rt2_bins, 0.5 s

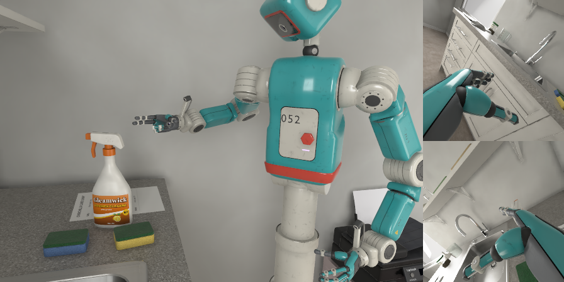R 194 -341 303, 89 45 7, 45 -89 0, 63, tips 11 -19 76, 16 87 72, 2 92 75, -6 20 48, -13 21 45. L 160 96 22, 36 -93 -7, -92 -37 14, 63, tips 10 8 81, 14 -69 82, 3 -70 83, -8 -70 80, -19 -69 68. Camera 804 200 439, -83 -51 -23, -52 85 1

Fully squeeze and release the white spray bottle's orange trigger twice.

0 128 127 128 128 128 128 0 128 128 128 128 128 128 128 128 128 128 128 128 128 128 128 128 128 114 128 128 128 0 128 128 128 128 128 128 128 128 128 128 128 128 128 128 128
